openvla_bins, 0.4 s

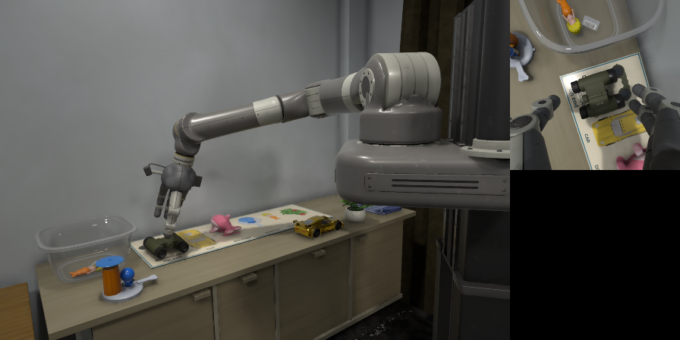R -257 151 1057, -27 95 14, -25 -21 94, 124, tips 0 -74 176, 30 73 178, 0 72 178, -30 124 157. Base. Camera 421, -4 -98 -17

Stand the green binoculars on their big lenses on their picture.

132 122 119 126 184 144 190 128 135 128 128 122 128 128 123 128 128 126 129 128 128 128
